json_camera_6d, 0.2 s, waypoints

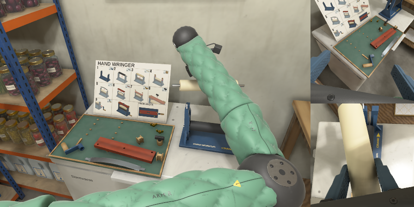R 205 -68 835, 49 71 50, 2 57 -82, 43. L -611 -91 802, 80 30 53, 29 57 -77, 110. Base. Camera 735, -6 -81 -58
{"right": {"position": [0.205, -0.068, 0.835], "rotation": [0.869, -0.416, -0.267, 0.020, 0.569, -0.822], "gripper": 0.043}, "left": {"position": [-0.611, -0.091, 0.802], "rotation": [0.530, -0.765, -0.367, 0.295, 0.572, -0.765], "gripper": 0.110}, "base": [0.000, 0.000, 0.000]}

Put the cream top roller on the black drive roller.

{"right": {"position": [0.234, -0.046, 0.844], "rotation": [0.844, -0.355, -0.402, -0.140, 0.577, -0.805], "gripper": 0.033}, "left": {"position": [-0.612, -0.091, 0.802], "rotation": [0.529, -0.765, -0.368, 0.295, 0.572, -0.765], "gripper": 0.110}, "base": [0.000, 0.000, 0.000]}
